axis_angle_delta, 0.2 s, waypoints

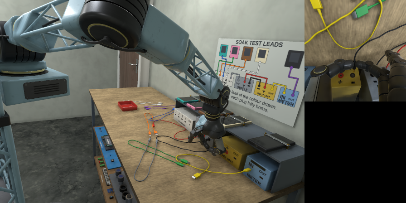R 583 -533 41, 25 4 -97, 31 94 12, 3, tips 0 -16 158, 30 94 177, 0 10 161, -30 94 177. Base. Camera -140 -821 489, 71 63 -32, 68 -73 7

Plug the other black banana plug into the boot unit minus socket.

position: 0.3 -0.1 0.0; rotation: -0.82 -0.50 -0.27 0.4; gripper: 0.0; thumb: 0.0 0.9 -0.6; index: 0.0 0.1 0.0; middle: 0.0 -1.4 -0.9; ring: 0.0 0.0 0.0
base: 0.0 0.0 0.0
